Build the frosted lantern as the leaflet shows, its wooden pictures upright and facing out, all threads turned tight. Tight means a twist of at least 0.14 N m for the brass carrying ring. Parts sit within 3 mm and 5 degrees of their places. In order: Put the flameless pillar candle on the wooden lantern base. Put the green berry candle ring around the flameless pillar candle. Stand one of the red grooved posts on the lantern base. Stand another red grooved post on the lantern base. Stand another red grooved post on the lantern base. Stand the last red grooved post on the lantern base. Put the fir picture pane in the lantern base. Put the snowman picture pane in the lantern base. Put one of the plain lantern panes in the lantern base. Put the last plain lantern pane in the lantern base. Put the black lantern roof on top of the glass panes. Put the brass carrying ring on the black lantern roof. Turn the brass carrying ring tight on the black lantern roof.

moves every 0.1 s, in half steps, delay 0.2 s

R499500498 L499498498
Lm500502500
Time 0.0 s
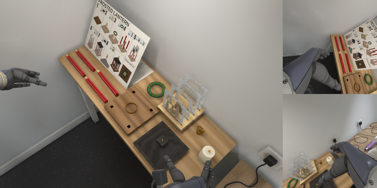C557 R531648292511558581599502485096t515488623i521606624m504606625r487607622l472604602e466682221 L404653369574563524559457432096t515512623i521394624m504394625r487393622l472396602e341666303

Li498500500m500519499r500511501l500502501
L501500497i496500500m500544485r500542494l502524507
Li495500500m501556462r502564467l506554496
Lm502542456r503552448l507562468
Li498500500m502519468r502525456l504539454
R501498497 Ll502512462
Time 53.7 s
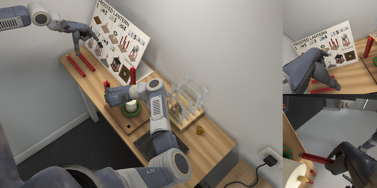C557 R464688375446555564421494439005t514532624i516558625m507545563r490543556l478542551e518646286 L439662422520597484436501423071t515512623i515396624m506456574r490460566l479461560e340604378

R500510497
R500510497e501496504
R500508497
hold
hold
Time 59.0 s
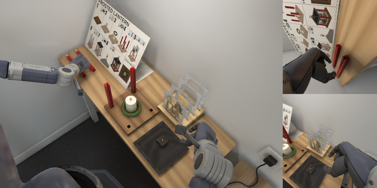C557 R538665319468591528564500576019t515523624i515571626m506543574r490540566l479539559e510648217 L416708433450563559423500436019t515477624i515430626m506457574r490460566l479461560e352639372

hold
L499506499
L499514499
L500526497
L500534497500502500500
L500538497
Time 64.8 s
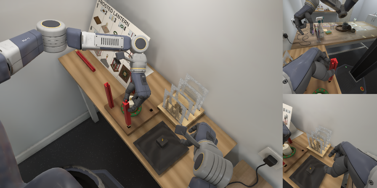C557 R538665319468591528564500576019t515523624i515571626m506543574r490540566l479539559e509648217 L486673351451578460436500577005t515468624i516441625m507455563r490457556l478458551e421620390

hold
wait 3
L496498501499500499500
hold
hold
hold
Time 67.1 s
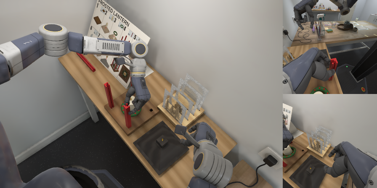C557 R538665319468591528564500576019t515523624i515571626m506543574r490540566l479539559e509648217 L487680351452577459434499575005t515468624i516441625m507455563r490457556l478458551e422623388

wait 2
L497500500t502481494i503519493
Lt501494499i501506499
L497498500t500501500i500499500
Lt500502500i500498500
L499494501t500503499i499497499
L500490503t500504500i499495500m500500501
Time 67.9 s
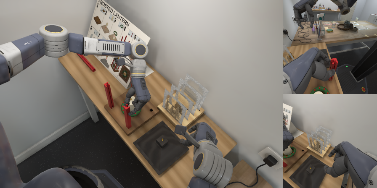C557 R538665319468591528564500576019t515523624i515571626m506543574r490540566l479539559e509648217 L487681351452577459434499575008t516470624i516440626m507455563r490457556l478458551e422624388

L504476507t500507500i499491500m500499503r500500503l500501501
L507464510t500505500m500500505r500502506l501502505
L507458521503496497500m500503506r500504505l500502504
L500458534507490493500m500502506r500502505l501502504e479470521
L489464554513482487500t500500501m500499504r500499503l500501505
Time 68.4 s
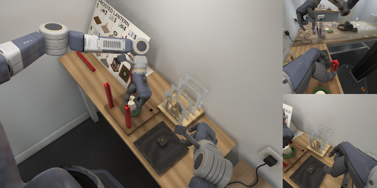C557 R538665319468591528564500576019t515523624i515571626m506543574r490540566l479539559e509648217 L488675354452577459434499575019t516477624i515430625m507455567r490458560l478460553e423621389

L478470571520474483500m500499504r500499503
L469476582527468479500r500500502
L462482586530464479500e393478526
L459488586531464480500r500501501e391476516
L459492584532464482500e398482506
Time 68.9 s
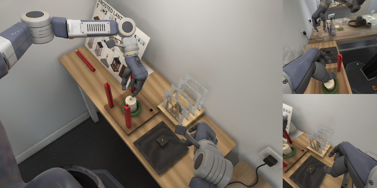C557 R538665319468591528564500577019t515523624i515571626m506543574r490540566l479539559e509648217 L485668372473590466419498558019t515477625i515429625m507456574r490459565l478461559e400614398

L459498581534464483500e405482499
L456504578535464484500e414480493
L455508577537464489500e421478489
L454514572537464491500e433476487
L451524569537464494500
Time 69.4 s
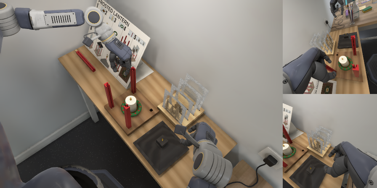C557 R538665319468591528564500577019t515523624i515571626m506543574r490540566l479539559e509648217 L475667395496600491404499527019t515477625i515429625m507456574r490460566l478461559e374608397

L448530567538464498500
L444536562538464501500
L442544561538464501500
L439550558538466504500
L438556557538464507500
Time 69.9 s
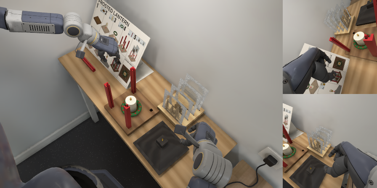C557 R538665319468591528564500577019t515523624i515571626m506543574r490540566l479539559e509648217 L461675415496597525400498492019t515477625i515429625m507456574r490460566l478461559e361605393

L435562557538462510500
L434568555538462513500
L431572555538462515500
L431574553535464518500
L436572547531466517500e527568467
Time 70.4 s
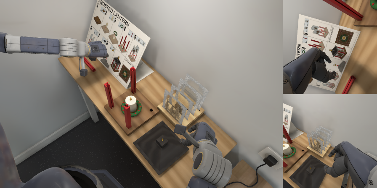C557 R538665319468591528564500577019t515523624i515571626m506543574r490540566l479539559e509648217 L443692432476582551409499459019t515477625i515429625m507456574r490460566l478461559e357630382

L444564540526470517500
L458546528518480513500
L473526516511488508500
L486510506507494504500
hold
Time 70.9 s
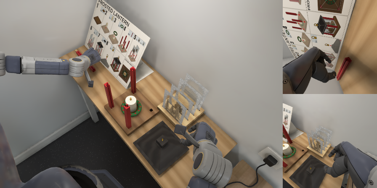C557 R538665319468591528564500576019t515523624i515571626m506543574r490540566l479539559e509648217 L428707443452565559422500438019t515477625i515429625m507456574r490460566l478461559e363642376

L499500499
hold
hold
L499506499
L499514499
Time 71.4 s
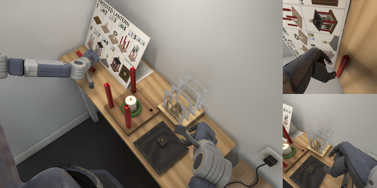C557 R538665319468591528564500576019t515523624i515571626m506543574r490540566l479539559e509648217 L427708443451563560423500436019t515477625i515429625m507456574r490460566l478461559e363643376

L500526497
L500536497
L499538499
L499532499
L500522497
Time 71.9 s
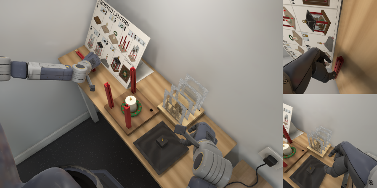C557 R538665319468591528564500576019t515523624i515571626m506543574r490540566l479539559e509648217 L427716443451563560423500436019t515477625i515429625m507456574r490460566l478461559e366646374

L499512499
L499504499
hold
L499500499
hold
Lt500495500i500504500
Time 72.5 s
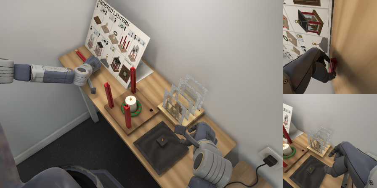C557 R538665319468591528564500576019t515523624i515571626m506543574r490540566l479539559e509648217 L428719443451563560423500436019t515477625i515429625m507456574r490460566l478461559e367648373

Lt500494500i500505500
Lt500494500i500505500
Lt499494500i500505500
Lt499495500i500505500
Lt499495500i500505500
Lt500494500i500506500
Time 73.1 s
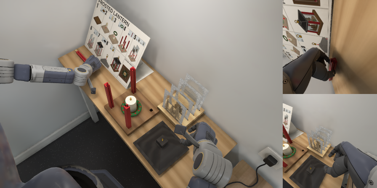C557 R538665319468591528564500576019t515523624i515571626m506543574r490540566l479539559e509648217 L428719443451563560423500436008t515469625i515436626m507456574r490460566l478461559e367648373

Lt501493498i501506498
Lt502483494i503516494m500500498r500500498l501499498
Lt503473488i505526488m500500497r500500497
Lt503472488i505527488l501499497
Lt503472488i505528488m500500497r500500497
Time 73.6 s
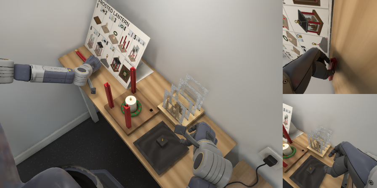C557 R538665319468591528564500576019t515523624i515571626m506543574r490540566l479539559e509648217 L428719443451563560423500436004t515466624i516439625m507456572r490460564l479460558e367648373

L499498499m500500497r500500497l501500498
L499492499m500500497l500500498
L500484497m500500497r500500497l500500498
L506468491497500497500e489486509
L511450483490500493500m500500497r500499497l500499498e480480511
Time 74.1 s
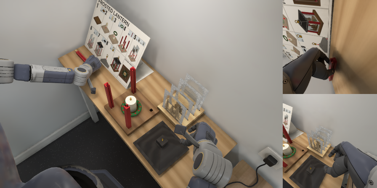C557 R538665319468591528564500576019t515523624i515571626m506543574r490540566l479539559e509648217 L428718443451563560423500436003t515465624i515439625m507456568r490460561l479460555e367647373

L523434469483500486500e475476511
L535422456476500479500m500500497r500499498l500499498e476474510
L547416445469500475500e482474513
L549414439466498472500e489474514
L552412436465500470500m500499499r500499499l500499499
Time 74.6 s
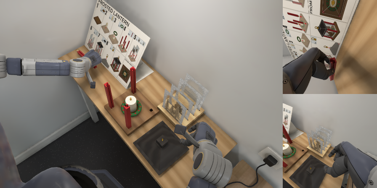C557 R538665319468591528564500577019t515523624i515571626m506543574r490540566l479539559e509648217 L434703435460577549423501436003t515465624i515439625m507456564r490459557l478459552e360641376

L552412439465500470500
L551416438463500472500
L552418436462500470500r499499499e511486517
L555418436463500469500e514490517
L555420436463500469500e518496516
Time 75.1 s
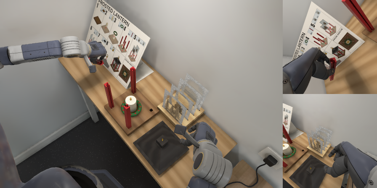C557 R538665319468591528564500576019t515523624i515571626m506543574r490540566l479539559e509648217 L450680417484597520423500436004t515465624i515439625m507455563r490458556l478458551e360636380

L556424435462500468500e525502511
L558426436462500468500e527506510
L561432436462500468500e531510506
L563440436459500468500e534518503
L566450439459500468500e537524497
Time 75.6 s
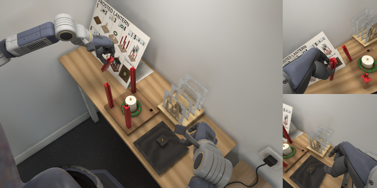C557 R538665319468591528564500577019t515523624i515571626m506543574r490540566l479539559e509648217 L469658397516597481423501436004t515465624i515439625m507455563r490457556l478458551e366637383

L569462439463500469500e541530493
L576478440472500475500e548528494
L582498443477500480500e555524496
L585524452487500487500e558522496
L582550460494500494500e558520493
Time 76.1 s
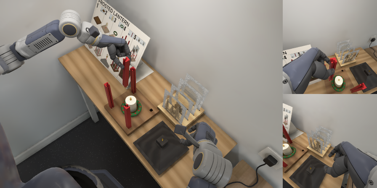C557 R538665319468591528564500576019t515523624i515571626m506543574r490540566l479539559e509648217 L487649381537581455423500436004t515465624i515439625m507455563r490457556l478458551e379643382

L571570474e549522487
L558582487e538524482
L540578494e527522482
L524564499e516516484
L510542501
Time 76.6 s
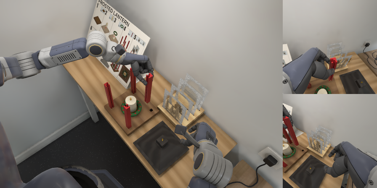C557 R538665319468591528564500576019t515523624i515571626m506543574r490540566l479539559e509648217 L507665373540577451423499437004t515465624i515439625m507455563r490457556l478458551e391649378

L503520503
L499508501
hold
hold
hold
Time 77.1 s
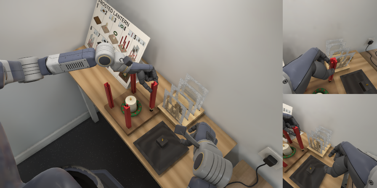C557 R538665319468591528564500576019t515523624i515571626m506543574r490540566l479539559e509648217 L510673373540578451423500436004t515465624i515439625m507455563r490457556l478458551e392650377

L496500499500498500500
L494502497501496499500
L494506497501496499500
L494508497501496499500
L494510497
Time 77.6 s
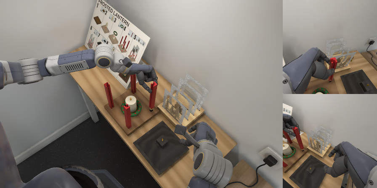C557 R538665319468591528564500576019t515523624i515571626m506543574r490540566l479539559e509648217 L510674373542578453424501435004t515465624i515439625m507455563r490457556l478458551e391652375

L496510499499498499500
L497512500
L497512500
L497510500
L499508499
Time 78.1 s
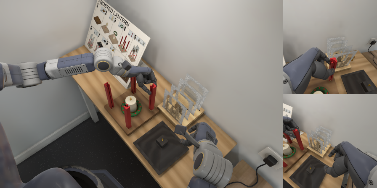C557 R538665319468591528564500576019t515523624i515571626m506543574r490540566l479539559e509648217 L509677373543577453425501433004t515465624i515439625m507455563r490457556l478458551e390653373

L499510499
L496510499
L497510500
L497508500
L499506499
